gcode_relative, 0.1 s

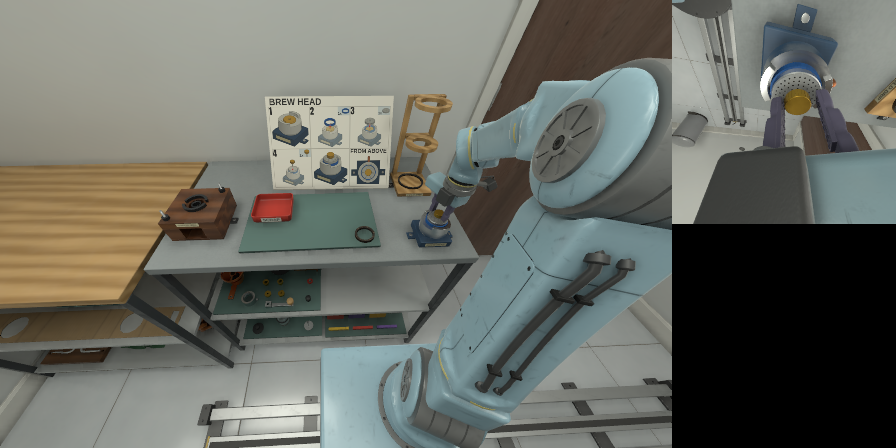R 427 -122 98, 0 1 -100, 91 41 1, 32. Base. Camera 19 181 516, 68 -3 -73, -4 -100 0

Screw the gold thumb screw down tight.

G91 G1 X0.1 Y0.5 Z0.0 A0.0 B0.0 C-3.9 S32.0
